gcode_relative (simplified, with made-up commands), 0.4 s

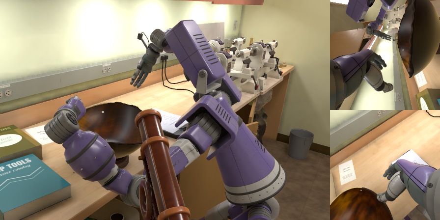R 462 -99 277, 28 62 -73, 32 -78 -54, 57, tips 15 11 124, 21 83 125, 4 83 125, -13 83 122. L 523 348 256, 81 -44 -37, 32 88 -35, 58, tips 15 -10 124, 21 -83 125, 3 -83 125, -13 -83 122. Camera -71 1194 662, 26 -90 -35, -95 -30 7

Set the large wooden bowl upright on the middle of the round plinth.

M2
